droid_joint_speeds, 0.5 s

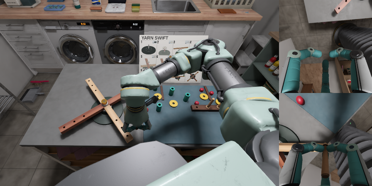R joints 80 34 -95 135 -138 107 84, 330 -119 112, 0 0 -100, -96 28 0, 7, tips 0 -12 131, 10 6 132, -10 6 132. L joints 120 65 -105 123 -111 114 -70, 382 319 294, 0 0 -100, 3 -100 0, 22, tips 0 19 133, 17 -10 133, -16 -10 133. Torso joints 446. Base. Head -24 50. Camera 97 -30 627, 59 -26 -77, -40 -92 0

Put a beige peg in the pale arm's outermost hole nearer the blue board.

[-0.04, -0.13, -0.02, -0.06, -0.06, 0.00, 0.06, 1.00, 0.000, 0.000, 0.000, 0.000, 0.000, 0.000, 0.000, 0.000, 0.000, 0.00, 0.00, 0.00, 0.00, 0.00, 0.00, 0.00, 0.84, 0.000, 0.000, 0.000, 0.000, 0.000, 0.000, 0.000, 0.000, 0.000, 0.000, 0.000, 0.000, 0.000, 0.00, 0.00]
